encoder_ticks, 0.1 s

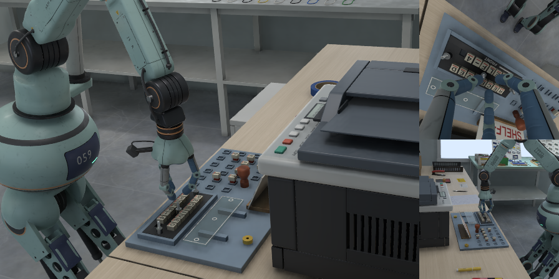R joints 17 35 108 7 34 -114, 421 -127 85, -6 5 -100, -2 100 5, 26, tips 0 -21 146, 19 11 147, -18 10 147. Torso joints 272. Base. Camera 1126 -1231 811, -44 80 -42, 89 44 -9
2238,2441,3279,2130,2432,751,26,0,-21,146,19,11,147,-18,10,147,272,0,0,2048

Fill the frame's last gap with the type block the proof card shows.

2164,2434,3286,2116,2416,842,26,0,-21,147,18,10,147,-18,10,147,272,0,0,2048
